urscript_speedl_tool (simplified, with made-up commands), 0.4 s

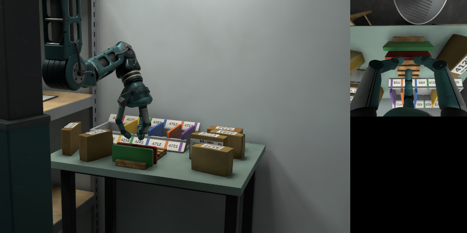R -109 358 1361, 2 100 7, -65 -4 76, 28, tips 0 -22 153, 20 11 152, -20 11 153. Base. Camera 455, 1 22 98, 100 -2 0

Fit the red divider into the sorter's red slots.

speedl(in_tool([0.002, -0.003, 0.019, 0.06, 0.10, -0.01]), a=5)
rq_move(205)
set_thumb([0.000, 0.000, 0.000])
set_index([0.000, 0.000, 0.000])
set_middle([0.000, 0.000, 0.000])
set_base([0.000, 0.000, 0.000])
